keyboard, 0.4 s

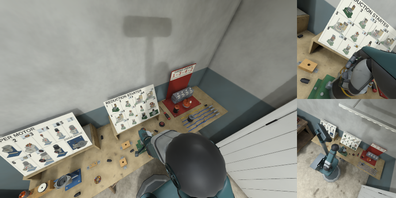R -54 743 243, -16 99 3, -30 -8 95, 6, tips 17 32 106, 19 63 108, 6 43 69. Base. Head 62 50. Camera 961, 0 77 64, 100 0 0

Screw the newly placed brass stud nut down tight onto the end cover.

> d2 r1 w2 i3 q16 l12 middle 0 0 4
